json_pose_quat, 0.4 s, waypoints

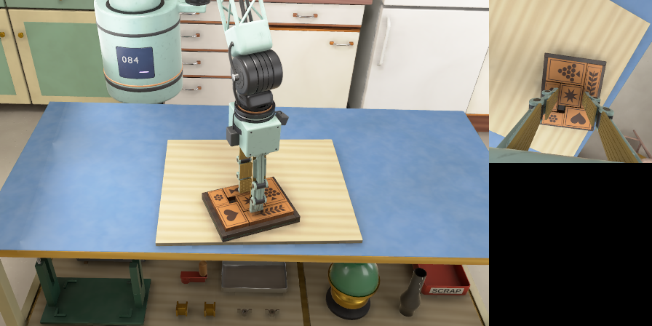R 794 388 69, 0 0 -100, 94 35 0, 65. Camera 1757 338 924, -79 3 -62, 1 100 3
{"arm": {"position": [0.794, 0.388, 0.069], "rotation": [0.001, -0.568, -0.823, 0.000], "gripper": 0.065}}

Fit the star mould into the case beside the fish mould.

{"arm": {"position": [0.794, 0.388, 0.094], "gripper": 0.104}}
